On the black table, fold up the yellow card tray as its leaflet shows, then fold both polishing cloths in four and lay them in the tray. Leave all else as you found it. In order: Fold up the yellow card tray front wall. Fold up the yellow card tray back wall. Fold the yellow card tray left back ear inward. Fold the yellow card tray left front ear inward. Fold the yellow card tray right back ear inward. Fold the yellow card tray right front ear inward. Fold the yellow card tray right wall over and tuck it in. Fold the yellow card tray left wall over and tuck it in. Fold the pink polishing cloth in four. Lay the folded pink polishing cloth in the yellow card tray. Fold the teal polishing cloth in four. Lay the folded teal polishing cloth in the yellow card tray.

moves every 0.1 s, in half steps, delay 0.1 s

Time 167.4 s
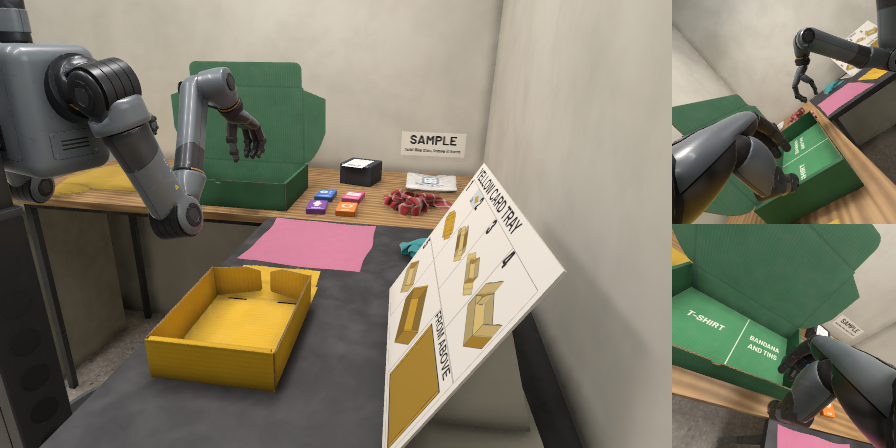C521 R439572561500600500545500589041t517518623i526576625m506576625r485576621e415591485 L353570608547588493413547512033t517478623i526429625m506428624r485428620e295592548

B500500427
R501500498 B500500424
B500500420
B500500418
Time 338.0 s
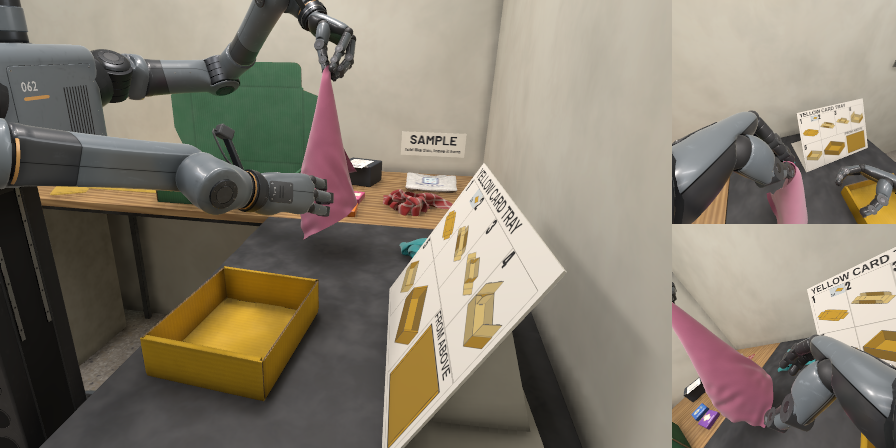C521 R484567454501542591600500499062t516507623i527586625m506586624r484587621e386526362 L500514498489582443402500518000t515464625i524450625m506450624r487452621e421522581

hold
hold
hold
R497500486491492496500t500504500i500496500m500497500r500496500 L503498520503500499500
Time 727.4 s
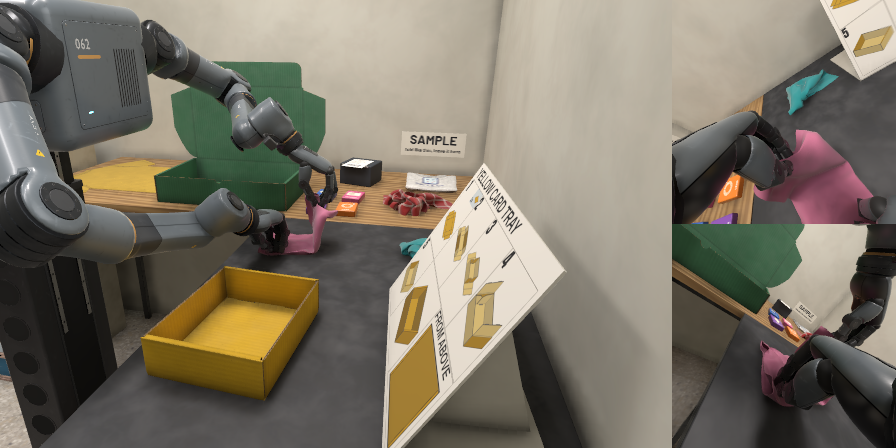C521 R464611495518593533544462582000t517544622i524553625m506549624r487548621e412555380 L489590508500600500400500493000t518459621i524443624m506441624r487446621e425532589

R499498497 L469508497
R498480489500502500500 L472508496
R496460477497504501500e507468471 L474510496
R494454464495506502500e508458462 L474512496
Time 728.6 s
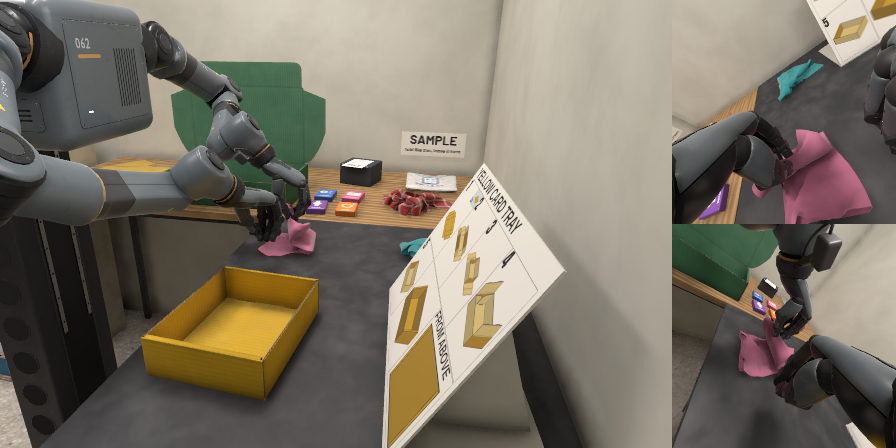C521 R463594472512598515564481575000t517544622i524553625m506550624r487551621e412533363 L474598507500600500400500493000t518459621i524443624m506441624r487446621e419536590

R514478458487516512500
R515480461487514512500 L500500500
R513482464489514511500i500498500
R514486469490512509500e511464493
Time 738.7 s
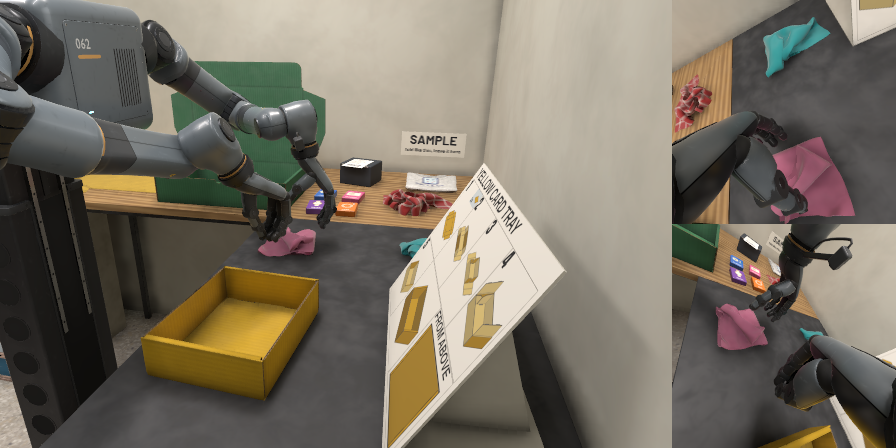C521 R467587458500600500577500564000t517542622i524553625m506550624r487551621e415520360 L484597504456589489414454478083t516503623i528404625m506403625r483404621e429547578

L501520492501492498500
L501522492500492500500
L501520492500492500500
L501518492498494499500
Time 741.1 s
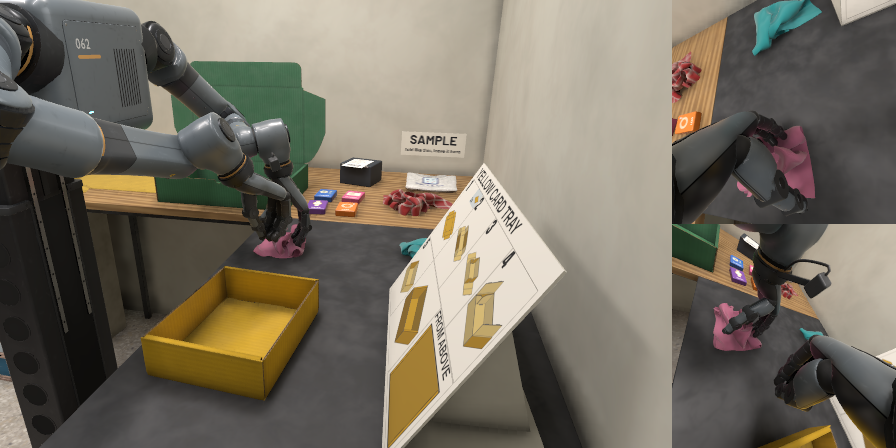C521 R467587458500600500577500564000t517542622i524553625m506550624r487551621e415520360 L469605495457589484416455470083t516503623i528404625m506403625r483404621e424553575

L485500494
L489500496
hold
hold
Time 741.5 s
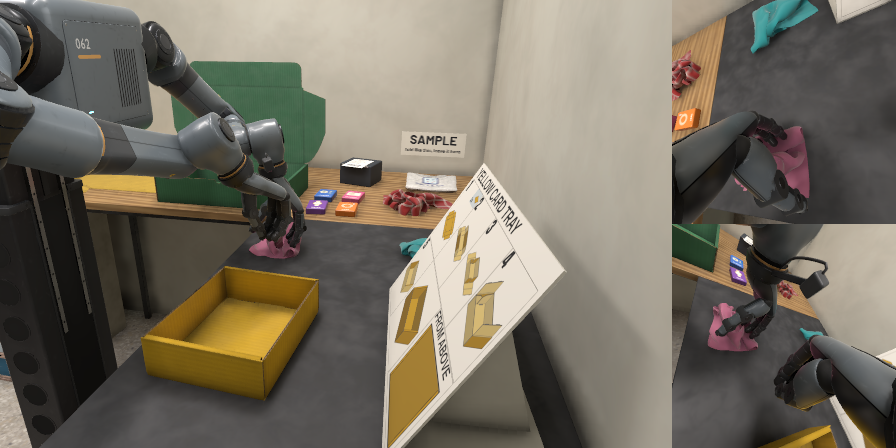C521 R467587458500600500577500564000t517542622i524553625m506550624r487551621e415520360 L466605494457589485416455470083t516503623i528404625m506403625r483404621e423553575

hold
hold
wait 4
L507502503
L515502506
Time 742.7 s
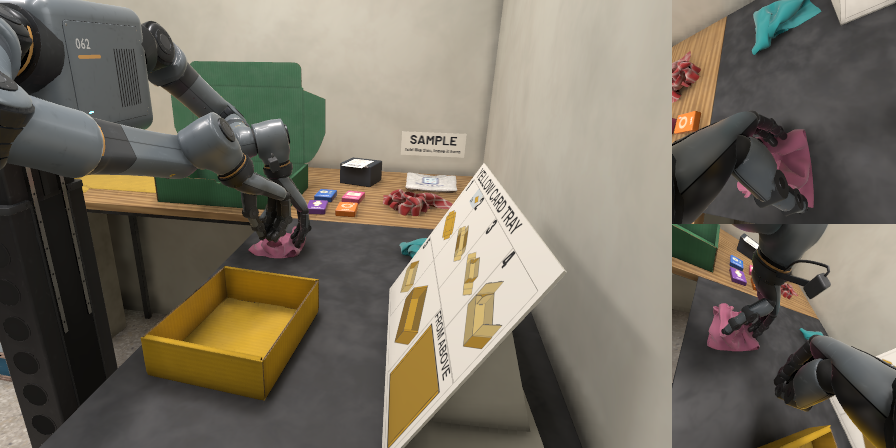C521 R467587458500600500577500564000t517542622i524553625m506550624r487551621e415520360 L471605495457589484416454470083t516503623i528404625m506403625r483404621e425552575

L518500504
L517500506
L519500507
L519500507
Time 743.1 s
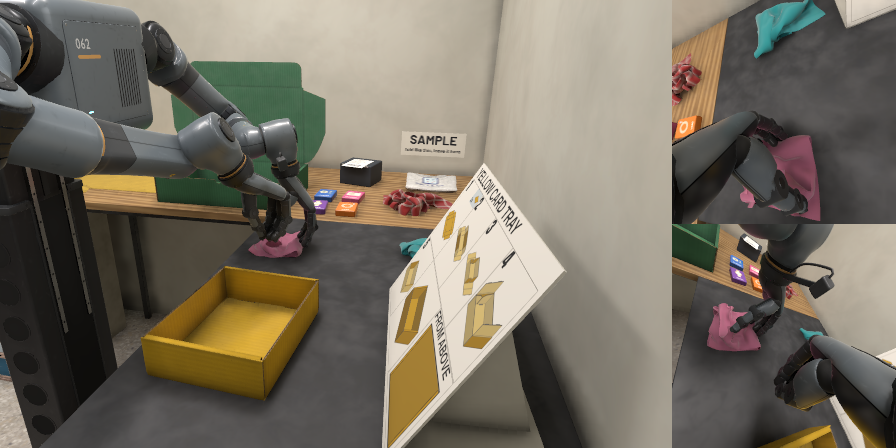C521 R467587458500600500577500564000t517542622i524553625m506550624r487551621e415520360 L474605497457589485416454470083t516503623i528404625m506403625r483404621e426552575

L519500505
L517500506
L515500506
L515500506
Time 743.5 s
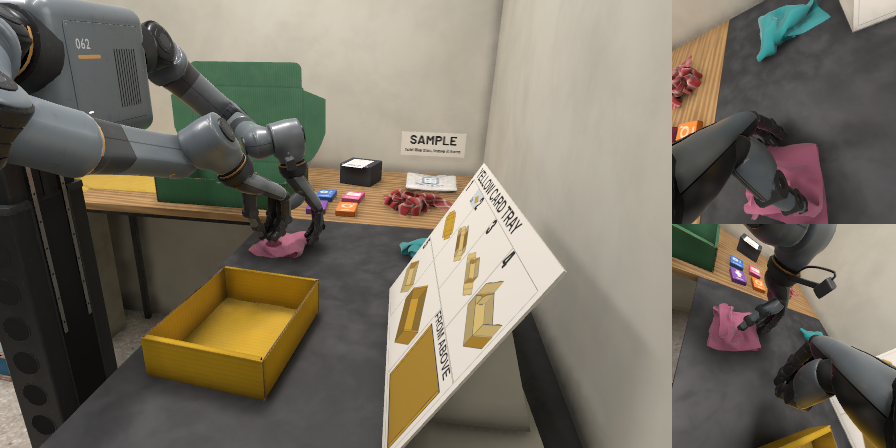C521 R467587458500600500577500564000t517542622i524553625m506550624r487551621e415520360 L478605498457589484416454470083t516503623i528404625m506403625r483404621e427551575

L515500506
L514500503
L514498503
L511498504
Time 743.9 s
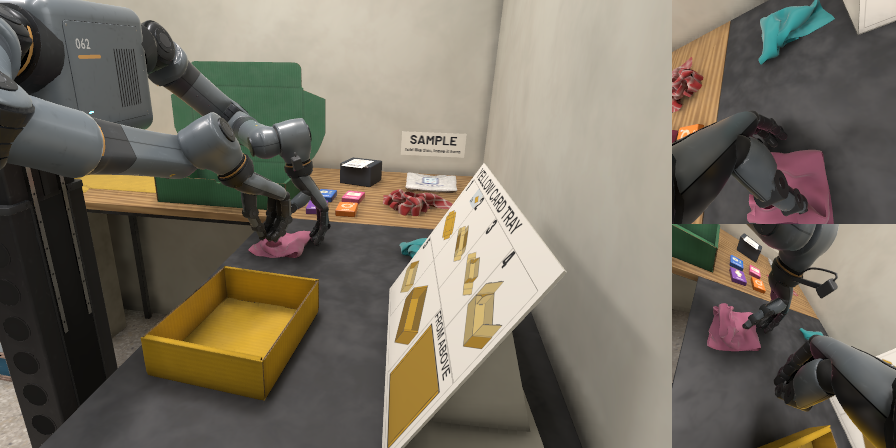C521 R467587458500600500577500564000t517542622i524553625m506550624r487551621e415520360 L481605499457589485416454470083t516503623i528404625m506403625r483404621e428551574

hold
L502500501
hold
hold
R506504507506494496500 L497490501499504502500e504490506
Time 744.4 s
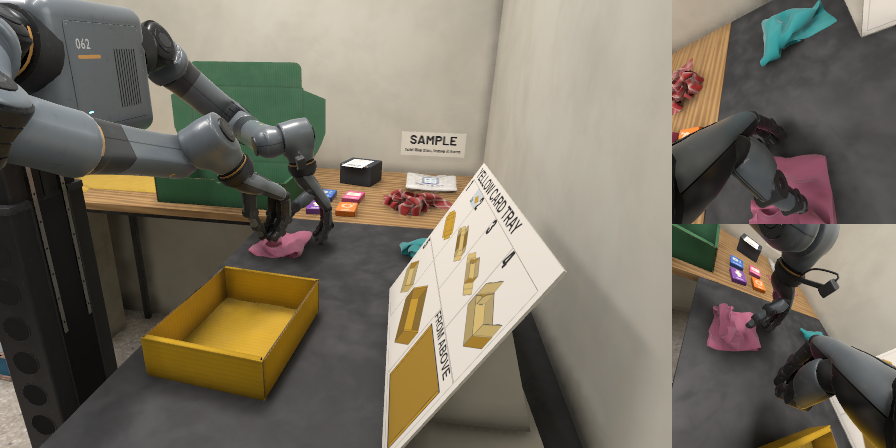C521 R467587458500600500577500564000t517542622i524553625m506550624r487551621e415520360 L483605499457589485416455470083t516503623i528404625m506403625r483404621e428551574

R510508514510486491500 L495482502499508502500
R512512519512480490500 L494478504499508504500
R513514522513480488500 L493480506499508504500
R513516522515480489500 L493482506499508504500
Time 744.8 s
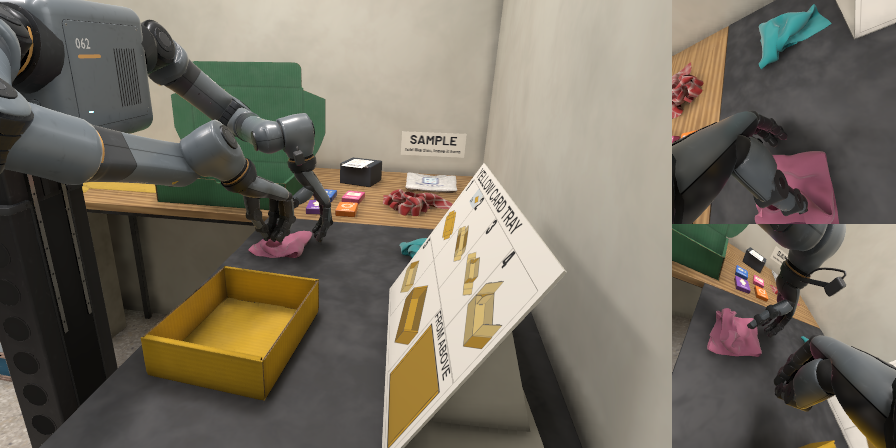C521 R469589461505600506571492570000t517542622i524553625m506550624r487551621e415522360 L482602500455588486416453474083t516503623i528404625m506403625r483404621e429549575

R514516525515480489500 L492486505500508504500
R513516528515480489500 L490490505500510504500
R512518530516480487500 L490494505498510506500
R514518531515480489500 L490498505498508506500
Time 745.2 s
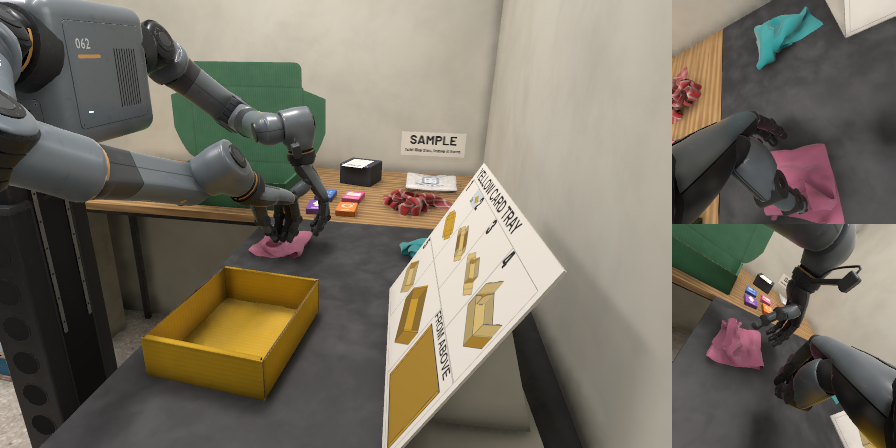C521 R473593467512597520557477579000t517542622i524553625m506550624r487551621e415528362 L480599501451587489416450480083t516503623i528404625m506403625r483404621e429547577

R513520533515480489500t500500499 L488500504500508506500
R516520536514480490500 L487500506500508504500
R518520539515480493500 L485498505500508504500
R516518542515480493500t500501500 L483498504499508504500
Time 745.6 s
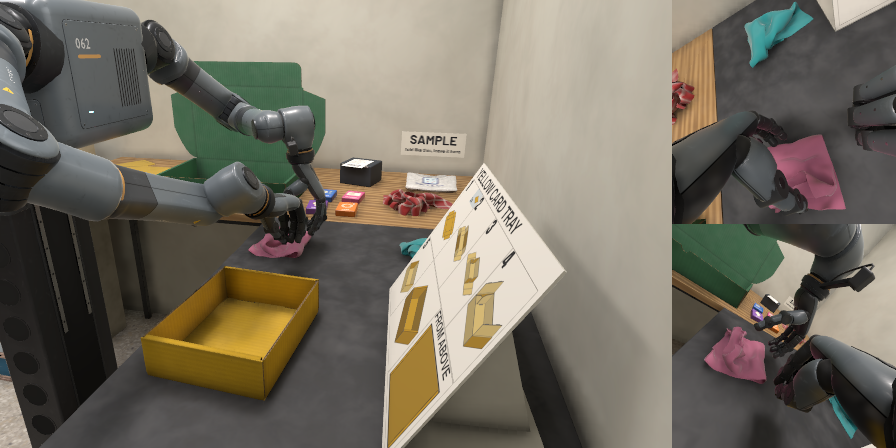C521 R476597475516593532542464583000t517542622i524553625m506550624r487551621e419532367 L477599502448585491416447486083t516503623i528404625m506403625r483404621e428546579

R514522544515482495500 L486500503498508506500
R513524539513482494500 L484500503500506506500
R509526533513484494500 L484500503500506504500
R505528526510488495500 L484500503499506504500
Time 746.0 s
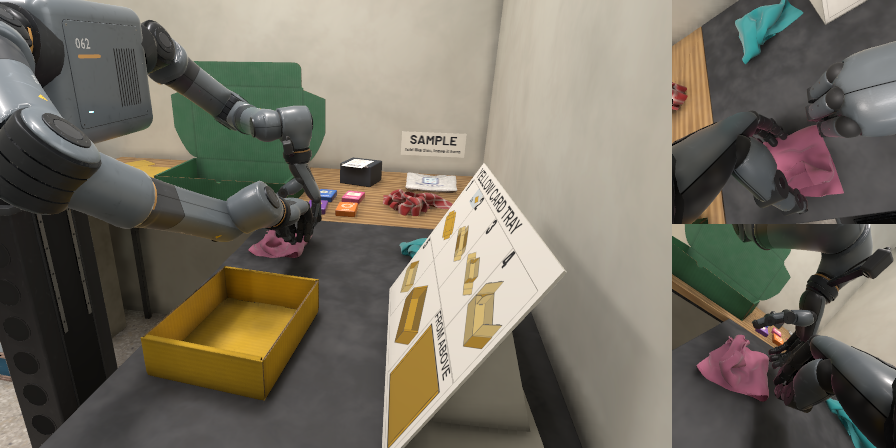C521 R479602484514589544528454584000t517542622i524553625m506550624r487551621e425536375 L473598503444583494418444490083t516503623i528404625m506403625r483404621e427545580

R503532520507492498500m500499500 L486500503499506504500
R501536513503496499500 L486500503499506502500
R500536511 L487500501499506502500
R500522506t500504499i500497499m500497499r500496500
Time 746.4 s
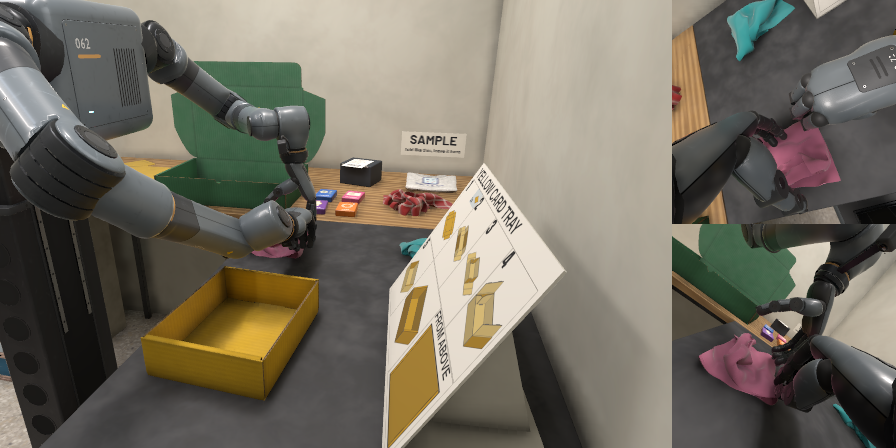C521 R480609489513587548523450583000t517541622i524553625m506550624r487551621e426540380 L470598504442582496419442495083t516503623i528404625m506403625r483404621e426545581

R499510502500500500500t501510497i499493497m500495498
Rt502516494i499489495m500494497 L500500500
Ri499490496
hold
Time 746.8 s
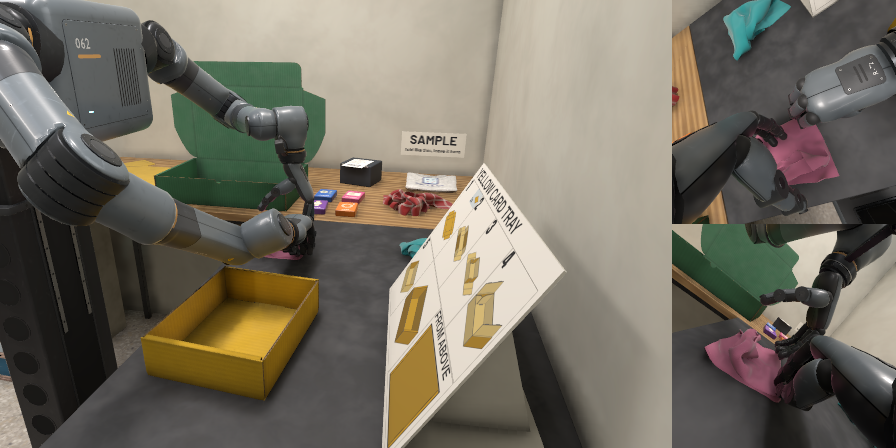C521 R480611489513587548523450583000t516544622i524553624m506549624r487548621e426541381 L470598504442581496419442495083t516503623i528404625m506403625r483404621e426545581

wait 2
R500502500 L498502499501500503500
L494508498
R500502500 L493512497499500502500
R500502500 L490514498499500502500
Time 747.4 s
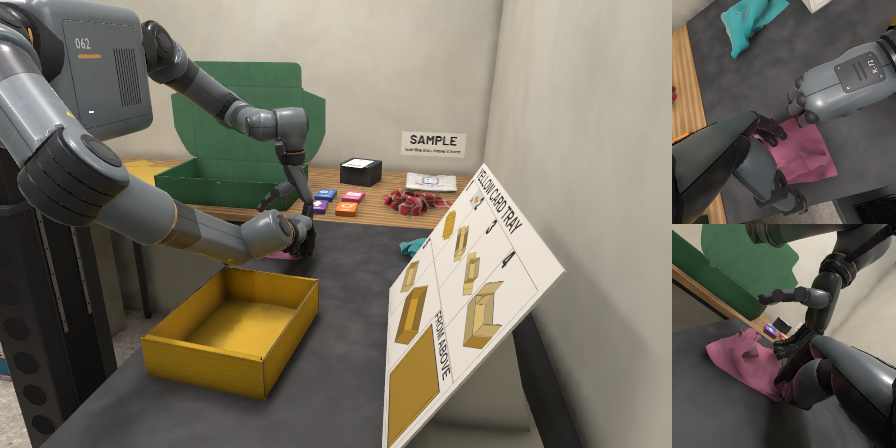C521 R480611489513586548523450583000t516544622i524553625m506549624r487548621e426541381 L469600504441580496420441495083t516503623i528404625m506403625r483404621e426546581

L490516498501500503500
L491516496500500504500
L491514496
L488508498
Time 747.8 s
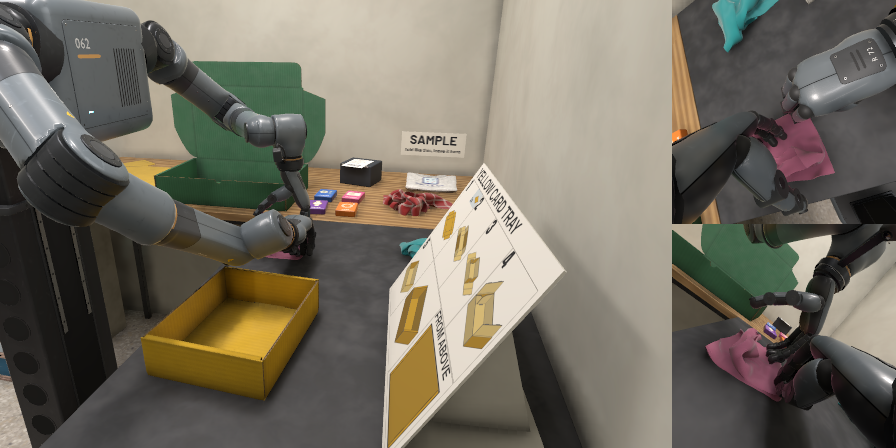C521 R480611489513586548523450583000t516545622i524553625m506549624r487548621e426541381 L467603503439579496421439495083t516503623i528404625m506403625r483404621e425547580

L485504499
L485500499
L485500499
L485500499
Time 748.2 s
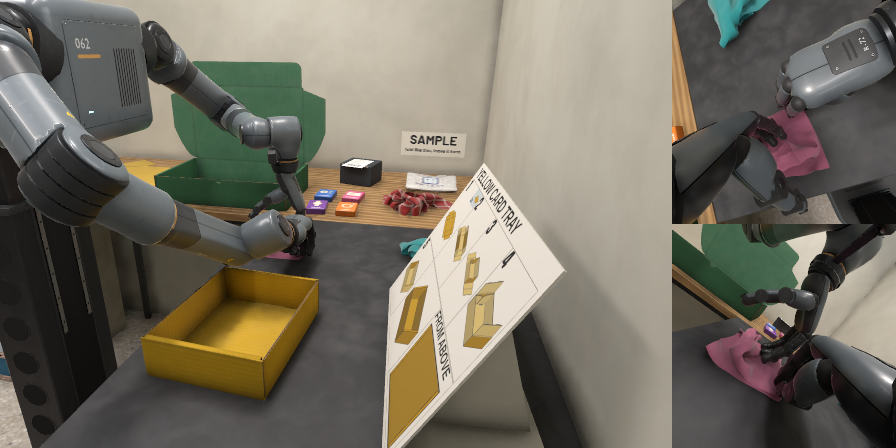C521 R480611489513587548523450583000t516545622i524553625m506549624r487548621e426541381 L463603503439579496421439495083t516503623i528404625m506403625r483404621e424547581

L485500499
L485500501
L483502500
L484500498
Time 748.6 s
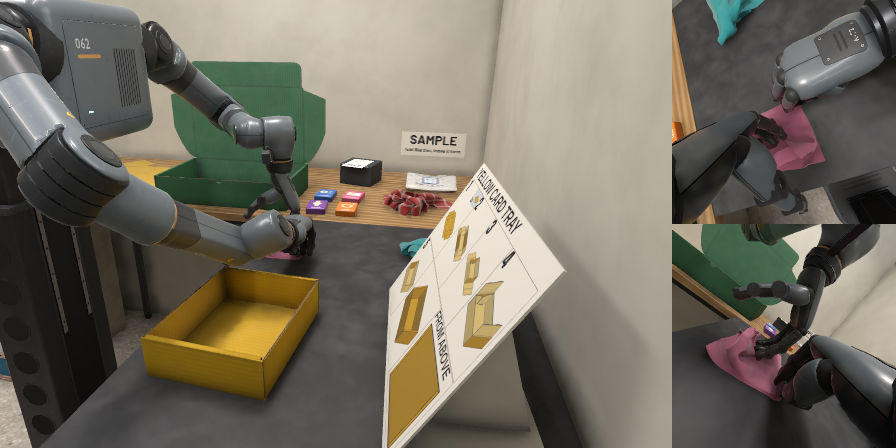C521 R480611489513586548523450583000t516545622i524553625m506549624r487548621e426541381 L460604503439579496421439495083t516503623i528404625m506403625r483404621e422547582

L485500499
L485500499
L484500498
L484500498
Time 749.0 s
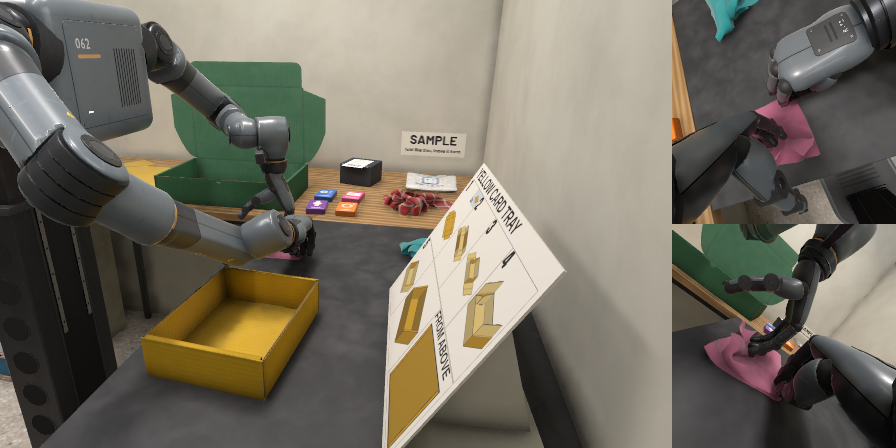C521 R480611489513586548523450583000t516545622i524553625m506549624r487548621e426541381 L457603502439579496421439495083t516503623i528404625m506403625r483404621e420547583

L485502499
L485502499
L485500499
L489500500
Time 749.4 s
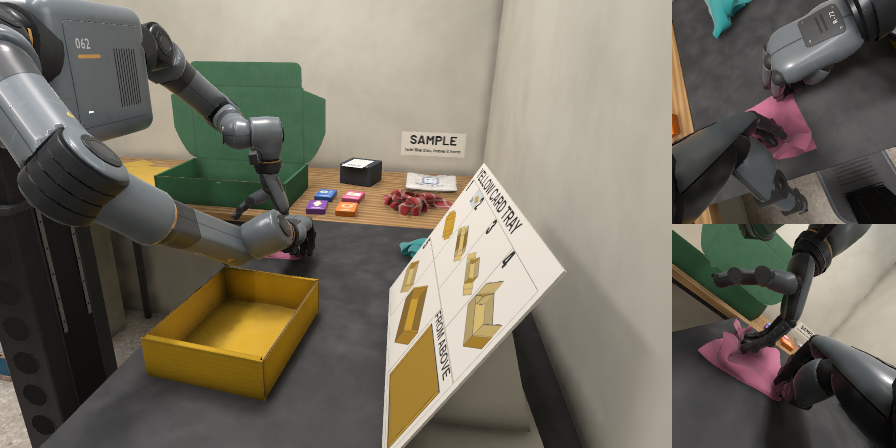C521 R480611489513586548523450583000t516545622i524553625m506549624r487548621e426541381 L454604502439579496421439495083t516503623i528404625m506403625r483404621e419547583

hold
L498500499
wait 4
L494498500
L487496500
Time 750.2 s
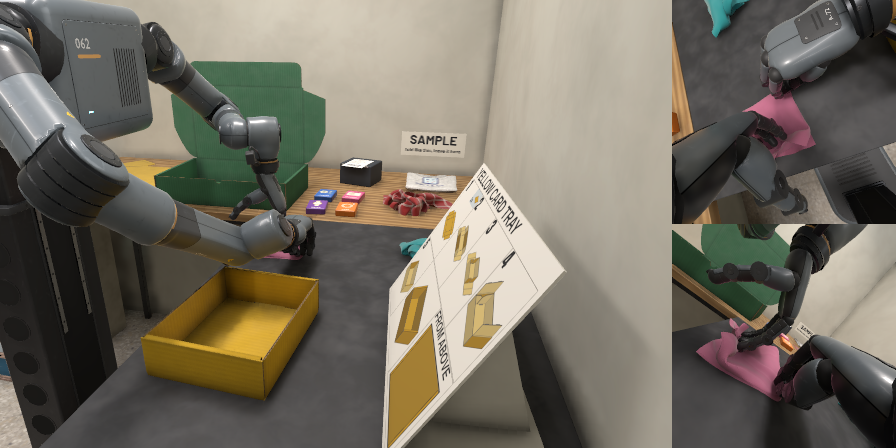C521 R480611489513587548523450583000t516545622i524553625m506549624r487548621e426541381 L453604502439579496421439495083t516503623i528404625m506403625r483404621e418547583

L484494498
L484494498
L484496498
L484498498
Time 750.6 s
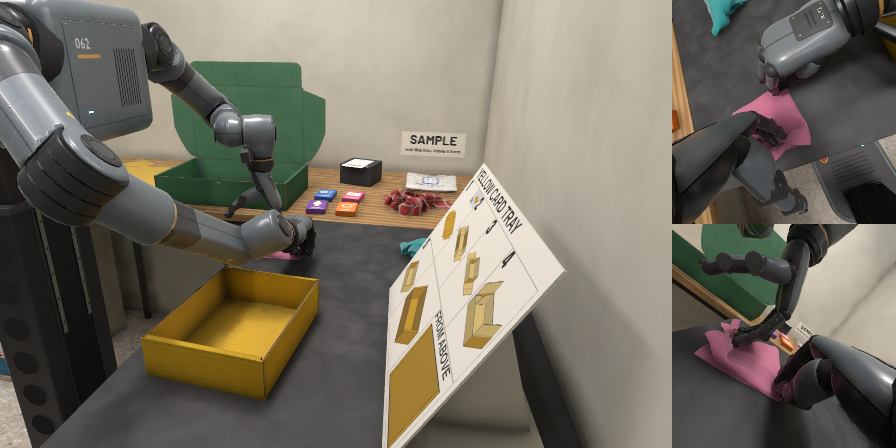C521 R480611489513586548523450583000t516545622i524553625m506549624r487548621e426541381 L449602502439579496421439495083t516503623i528404625m506403625r483404621e417547584

L485500499499500502500
L485500499
L484500498499500502500
L484500498501500503500
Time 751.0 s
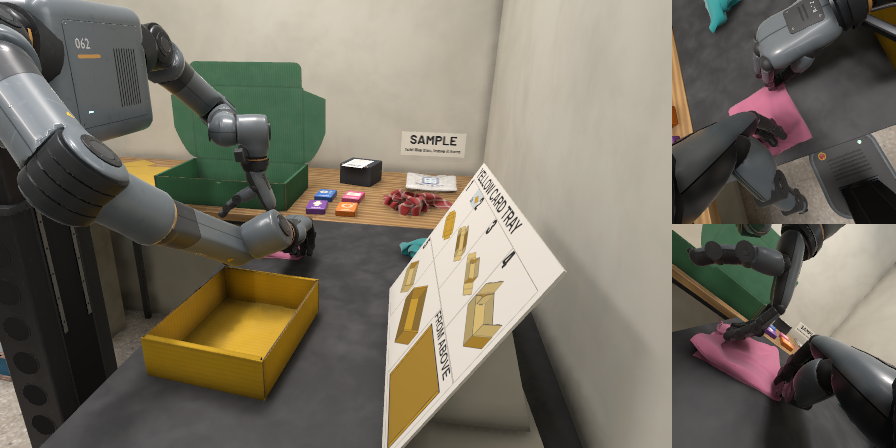C521 R480611489513586548523450583000t516545622i524553625m506549624r487548621e426541381 L446602501438579496422438495083t516503623i528404625m506403625r483404621e415547585

L484502498e501498503
L484502496499500504500
L484500496
L484500498499500502500
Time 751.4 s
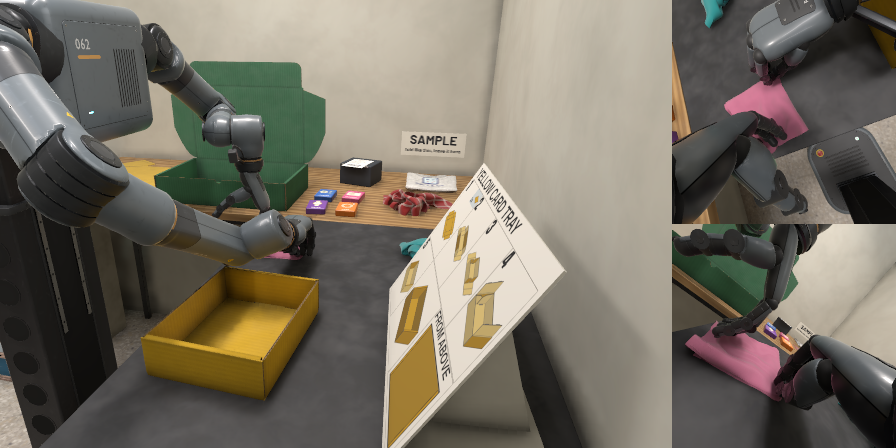C521 R480611489513586548523450583000t516545622i524553625m506549624r487548621e426541381 L443602501437577496423436495083t516503623i528404625m506403625r483404621e415547585

L484500498501500503500
L484500498
L485500499499500502500
L485500499499500502500
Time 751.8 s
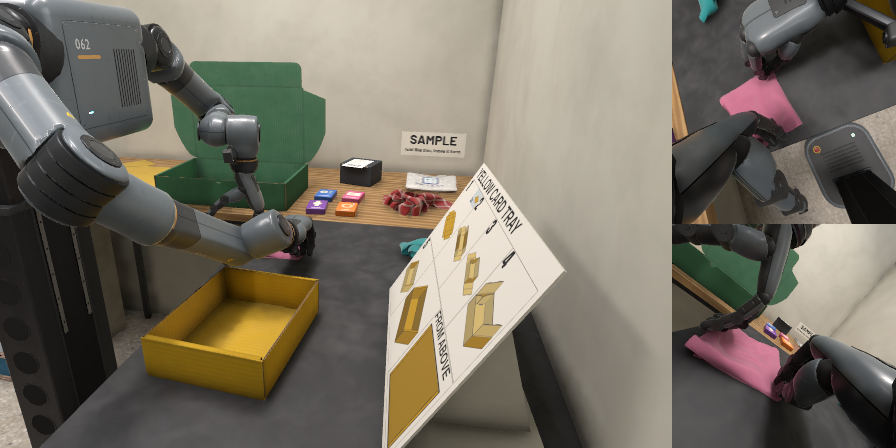C521 R480611489513586548523450583000t516545622i524553625m506549624r487548621e426541381 L439602500436576496424436495083t516503623i528404625m506403625r483404621e414547586

L494492500499502502500
L501484503499504502500
L505478504500506500500e488514491
L507478505500506500500e467538479
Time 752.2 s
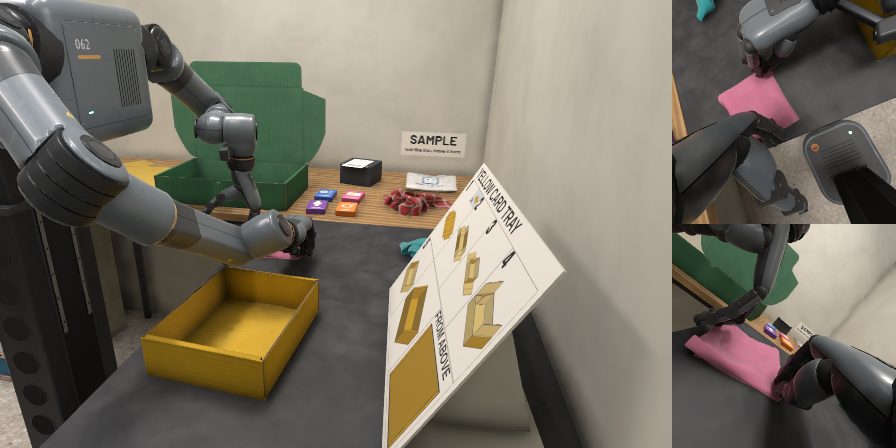C521 R480611489513587548523450583000t516545622i524553625m506549624r487548621e426541381 L438600501435576497424435497083t516503623i528404625m506403625r483404621e413548585

L505478504500506500500e458552469
L504480506e458552463
L505482504502504501500e465546463
L503486503e474534467
